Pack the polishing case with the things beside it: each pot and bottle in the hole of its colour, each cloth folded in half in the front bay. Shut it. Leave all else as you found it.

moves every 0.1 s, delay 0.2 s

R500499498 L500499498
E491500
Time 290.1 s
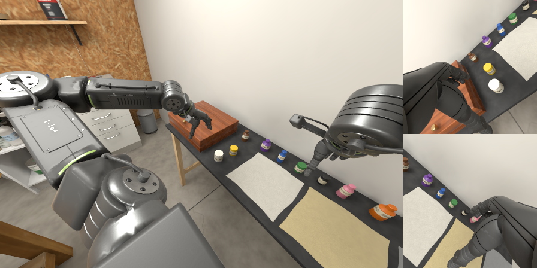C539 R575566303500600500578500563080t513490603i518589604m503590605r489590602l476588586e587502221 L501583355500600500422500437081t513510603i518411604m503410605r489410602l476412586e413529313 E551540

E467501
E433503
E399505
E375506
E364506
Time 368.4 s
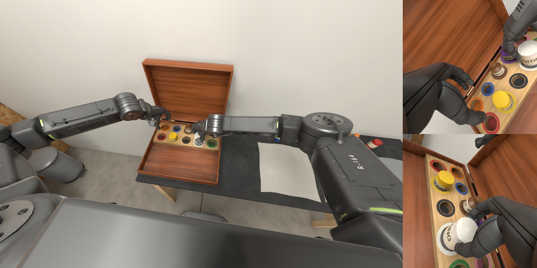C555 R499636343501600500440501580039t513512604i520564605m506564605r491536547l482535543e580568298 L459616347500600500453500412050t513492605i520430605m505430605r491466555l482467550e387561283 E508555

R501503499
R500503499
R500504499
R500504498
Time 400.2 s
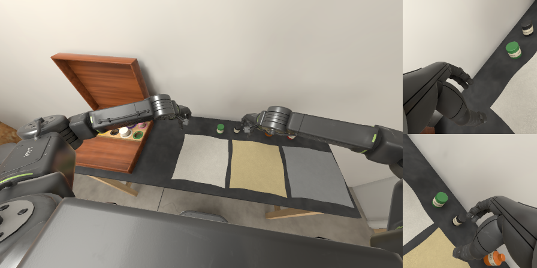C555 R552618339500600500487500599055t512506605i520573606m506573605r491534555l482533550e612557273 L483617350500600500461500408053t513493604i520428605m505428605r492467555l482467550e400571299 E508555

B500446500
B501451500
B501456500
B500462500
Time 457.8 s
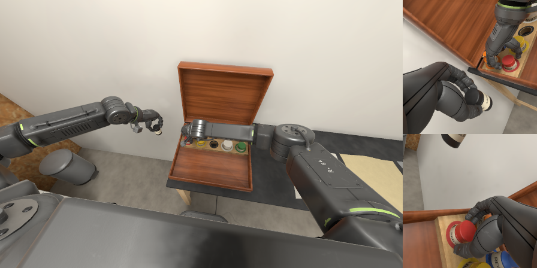C555 R485644345500600500444500583046t513510605i520568605m506568605r492534551l482533546e565579297 L451618343500600500438500421023t512481604i520445606m506445605r491464547l482465542e382559275 E508555

Rr500500502
Rr500500502l500500501
Ri499500500l500500501
Rl500500501
Rr500500501l500500502
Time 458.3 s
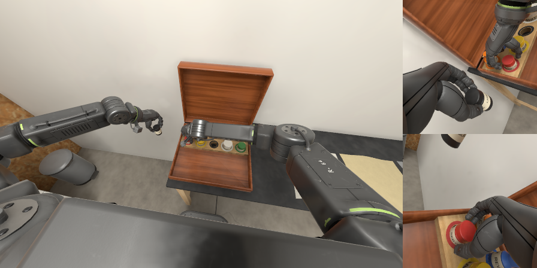C555 R485644345500600500444500583046t512510605i520569605m506568605r492534554l482533548e565579297 L451618343500600500438500421023t513481604i520445606m505446605r491464547l482465542e382559275 E508555

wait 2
R501494498
R501488498
R501474499 Lt501481495
R501462499
R504454498500501500500
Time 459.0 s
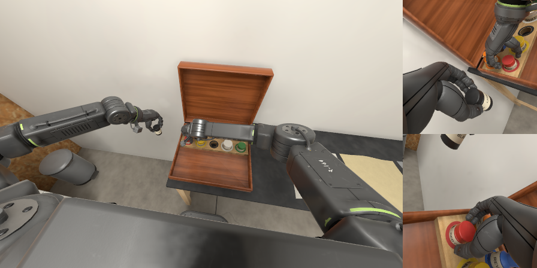C555 R485643345500600500445500583046t512510605i520569605m506568605r492534555l482533550e566578297 L451618343500600500438500421023t513481604i520445606m505446605r491464547l482465542e382559275 E508555

R510452497 L502499499
R522460494500503500500e524482501 L505499498
R534471492500504500500e533488496 L511499498500501500500
R544482489499506500500 L521499496500502500500
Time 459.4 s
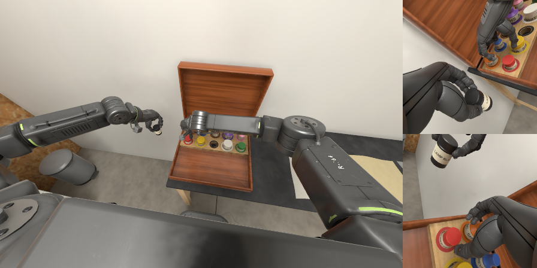C555 R485630344500600500445500583046t512510605i520569605m506568605r492534555l482533550e569572299 L451618343500600500438500421023t512481604i520445605m505445605r491464547l482465542e382559275 E508555

R549489489499506500500 L531499496500503500500
R551493489499507500500 L537499495500504500500
R552495488500507499500 L540499495500504500500
R552496488500507499500 L541499494500504500500
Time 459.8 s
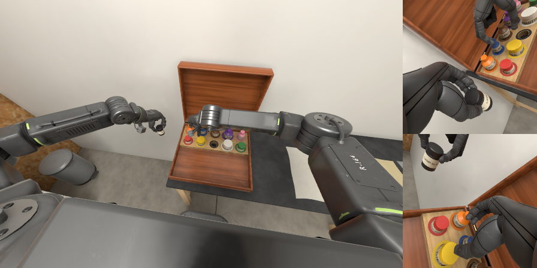C555 R497623342500600500449500586046t512510605i520569605m506568605r492534555l482533550e580568297 L456618343500600500437500422023t512481604i520445605m505445605r491464547l482465542e384560278 E508555

R551496488500506499500 L541499494500504500500t503480495
R551496488500506500500 L542499494501505500500
R551496488500506500500 L542499494501505500500
R552495488500507500500 L542499494501505500500
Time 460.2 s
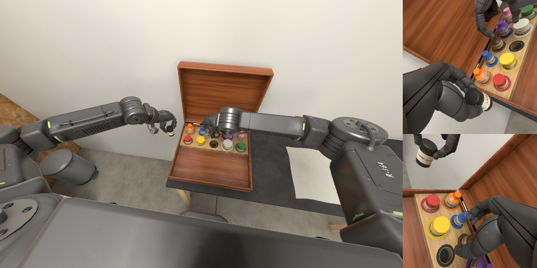C555 R513621339500600500456500590046t512510605i520569605m506568605r492534555l482533550e594566291 L468618341500600500434500425023t512481604i520445605m505445605r491464547l482465542e389565284 E508555

R552495488499507500500 L542499495500504500500
R551495488499507500500 L541500496500504500500e528511524
R551495488499507500500 L541500496500503500500e529509524
R550496488500507500500 L541500496500504500500
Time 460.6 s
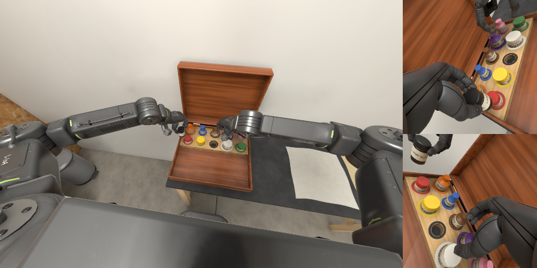C555 R528620336500600501462499593046t512510605i520569605m506568605r492534555l482533550e606564283 L480618340500600500430500429023t512481605i520445605m505445605r491464547l482465542e396570292 E508555

R551496488500507499500 L541501496
R551496488500506499500 L541501497500503500500
R550495488500506499500 L541501498501503500500
R548495489500506500500 L541501499501503500500
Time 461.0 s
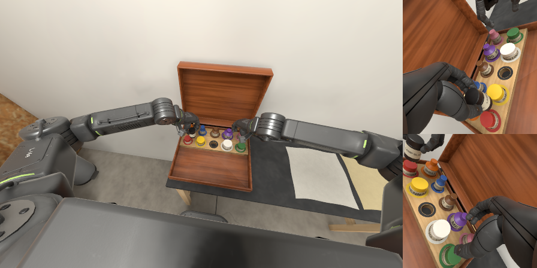C555 R544619332500600500469500595046t512510605i520569605m506568605r492534555l482533550e616562272 L493619339500600500427500432023t512481605i520445605m506445605r491464547l482465542e405573299 E508555

R544495490500506500500 L541502499501503500500
R538496491500505500500 L540503499500503499500
R531497493500504500500 L539506499500503499500
R523498494500503500500 L532514499
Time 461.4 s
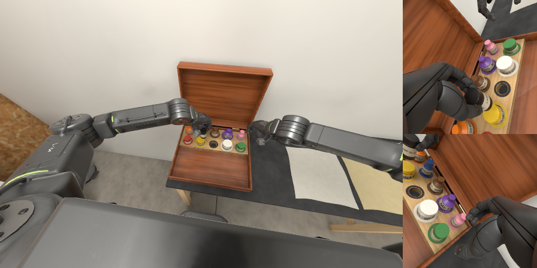C555 R559618329500600500476500597046t512510605i520569605m506568605r492534555l482533550e623559260 L506619339500600500425500434023t512481605i520445605m505445605r491464547l482465542e415576305 E508555

R515498496 L523523499500502500500
R508499497 L513530499
R503499498500501499500 L505532499e509512497
L501530498
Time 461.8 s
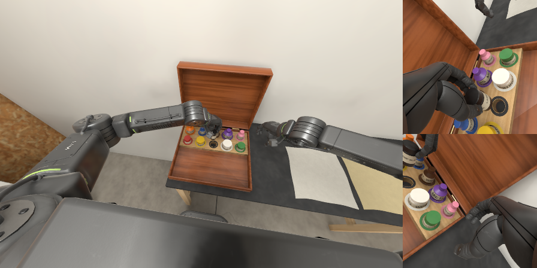C555 R568617327500600500479500598046t512510605i520569605m506568605r492534555l482533550e626557253 L517623339500600500423500436023t512481605i520445605m505445605r491464547l482465542e425580308 E508555

L499525499
L499518499t504481494i497512496m500506498
L499512499
hold
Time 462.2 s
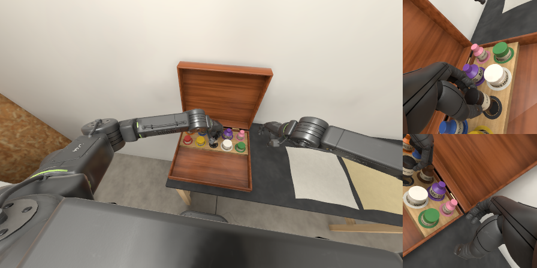C555 R569617327500600500480500598046t512510605i520569605m506568605r492534555l482533550e627557252 L518633339500600500423500436023t512481605i520445605m505445605r491464547l482465542e427583306 E508555

hold
hold
hold
Lt501481495
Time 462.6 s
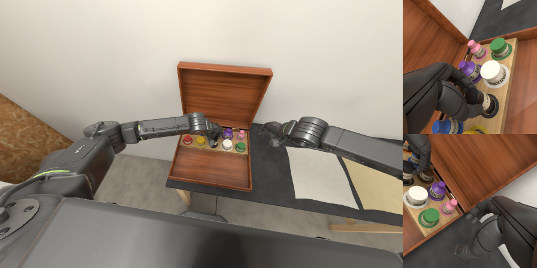C555 R569617327501600500480500598046t512510605i520569605m506568605r492534555l482533550e627557253 L518636339500600500423500436023t514481604i519444606m506445605r491464547l482465542e427585306 E508555

hold
R498499499
R497499499 L498499499
hold
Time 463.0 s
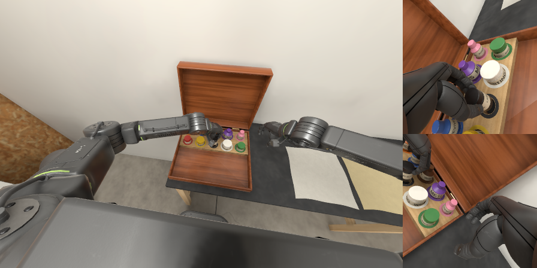C555 R569617327501600500480500598046t512510605i520569605m506568605r492534555l482533550e627557253 L518636339500600500423500436023t514481604i519444606m506445605r491464547l482465542e427585306 E508555

Lt500481495i499512497
hold
hold
hold
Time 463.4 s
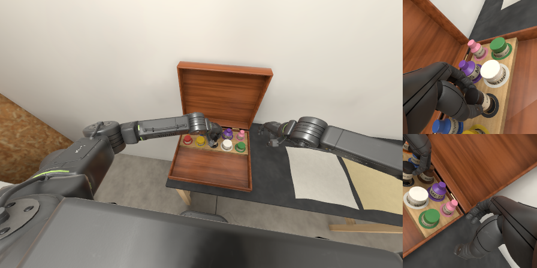C555 R568617327501600500480500598046t512510605i520569605m506568605r492534555l482533550e626557253 L518636339500600500423500436023t513481604i519444606m506445605r491464547l482465542e427585306 E508555

L498499499
L498500499
L498502499
L498503499
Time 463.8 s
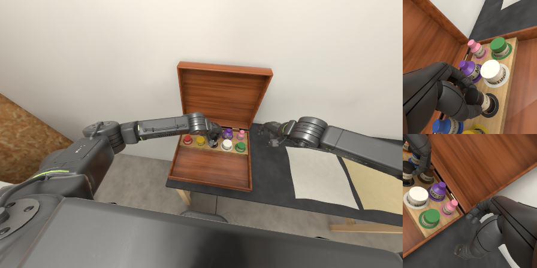C555 R568617327500600500480500598046t512510605i520569605m506568605r492534555l482533550e626557253 L518636339500600500423500436023t512481604i519445606m506445605r491464547l482465542e427585306 E508555

L499504499
L499504500
L499504499
L499504499
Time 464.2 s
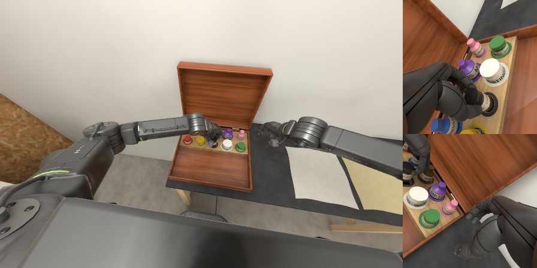C555 R568617327501600500480500598046t512510605i520569605m506568605r492534555l482533550e626557253 L518637339500600500423500436023t512481604i519445606m506445605r491464547l482465542e427585305 E508555

L499503499
L499503499
L499503499
L499504499
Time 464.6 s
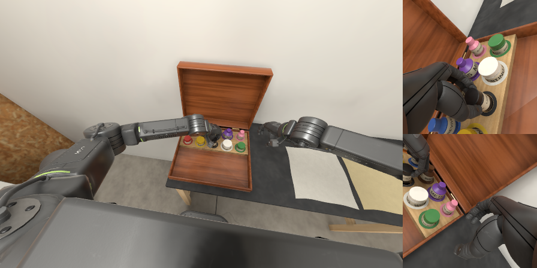C555 R568617327501600500480500598046t512510605i520569605m506568605r492534555l482533550e626557253 L518638339500600500423500436023t512481604i519445606m506445605r491464547l482465542e427586305 E508555

L500505499
L500505499
L499506499
L499505499t503481495
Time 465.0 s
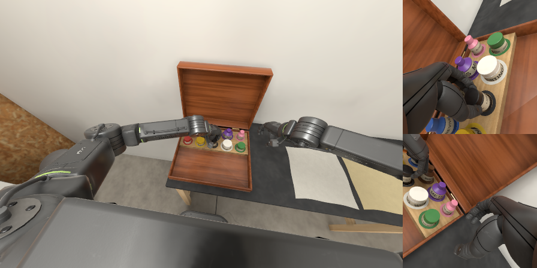C555 R568617327501600500480500598046t512510605i520569605m506568605r492534555l482533550e626557253 L518640339500600500423500436023t511481604i519445606m506445605r491464547l482465542e427586305 E508555

L499505499
L499504499
L499504499
hold
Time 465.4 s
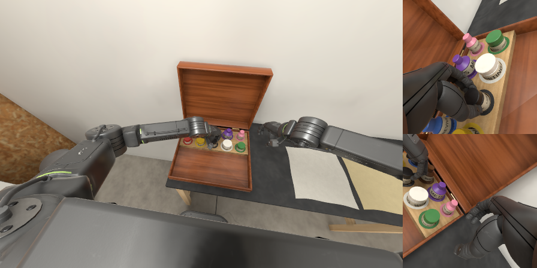C555 R568617327501600500480500598046t512510605i520569605m506568605r492534555l482533550e626557253 L518642339500600500423500436023t512481604i519445606m506445605r491464547l482465542e427587304 E508555

L499502499
L499502499
L499502499
L499502499
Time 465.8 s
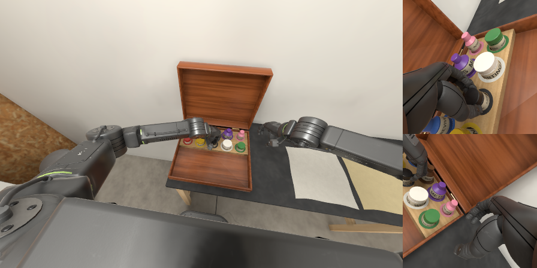C555 R568617327500600500480500598046t512510605i520569605m506568605r492534555l482533550e626557253 L518643339500600500423500436023t512480604i519444606m506445605r491464547l482465542e428588304 E508555

hold
L500501499
hold
hold
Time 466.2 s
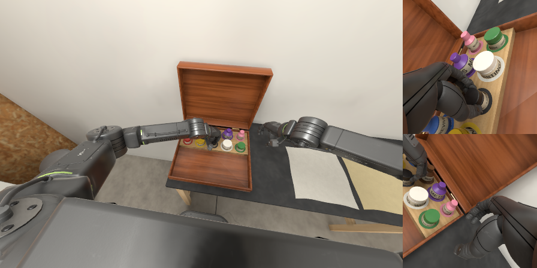C555 R568617327501600500480500598046t512510605i520569605m506568605r492534555l482533550e626557253 L518643339500600500423500436023t512480604i519444606m506445605r491464547l482465542e428588304 E508555

hold
L499501499t502490498i499506498m500504499
Lt501500500i500501500m500501500
Lt500501500i500499500m500499500
Lt500501500i500498500m500498500
Lt500501500i500497500m500497500
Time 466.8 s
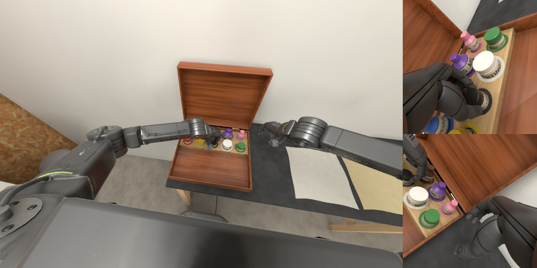C555 R568617327501600500480500598046t512510605i520569605m506568605r492534555l482533550e626557253 L518643339500600500423500436024t512482604i519444606m506445605r491464547l482465542e428588304 E508555

Lt500502500i500497500m500497500
Lt501507500i500491500m500491500r500500502l500501503
Lt501506500r500501503
Lt501503500r500502506l501502505
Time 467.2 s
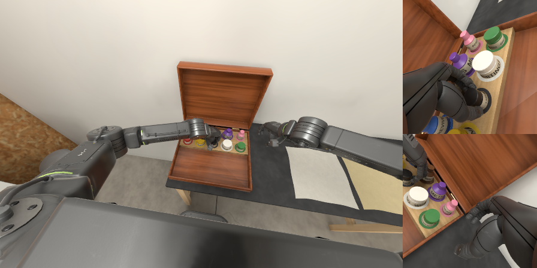C555 R568617327500600500480500598046t512510605i520569605m506568605r492534555l482533550e626557253 L518644339500600500423500436029t512483604i519441606m506442606r491464547l482465542e428588304 E508555

Li500498499r500501503l500501502
Ll501502503
Lr500500502
hold
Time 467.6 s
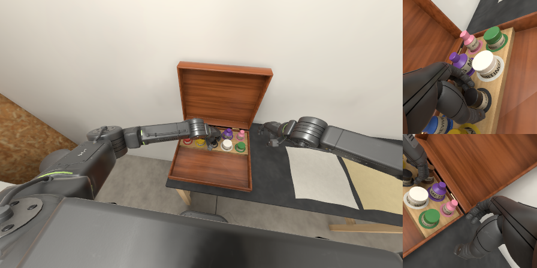C555 R568617327501600500480500598046t512510605i520569605m506568605r492534555l482533550e626557253 L518644339500600500423500436042t513488605i519433605m506434606r492466552l482467547e428588304 E508555

Ll500500501
Lr500500502
hold
Ll500499501
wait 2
Rt500499500i500502500m500502500 L499492499t500503500i500497500m500496500
L499484499
L499466499t500503500
